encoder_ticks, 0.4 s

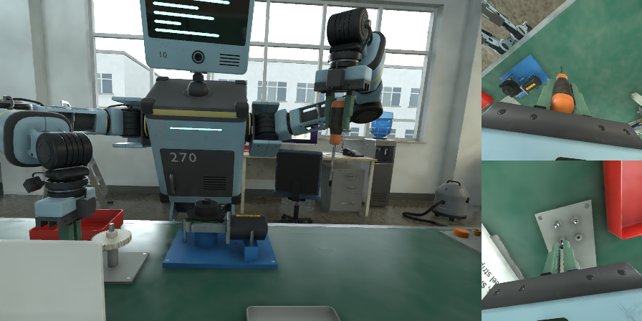R joints 121 43 -101 103 -91 80 -28, 510 -207 48, 0 0 -100, -100 2 0, 8. L joints 150 64 -87 104 113 -115 -1, 430 362 329, -1 -1 -100, 72 69 -1, 29. Torso joints 375. Base. Camera 995 107 318, -99 6 -15, 5 100 4
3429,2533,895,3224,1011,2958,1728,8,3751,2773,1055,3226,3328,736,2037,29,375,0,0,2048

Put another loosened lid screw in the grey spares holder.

3417,2532,891,3221,1000,2947,1728,0,3751,2773,1056,3226,3328,736,2037,0,375,0,0,2048
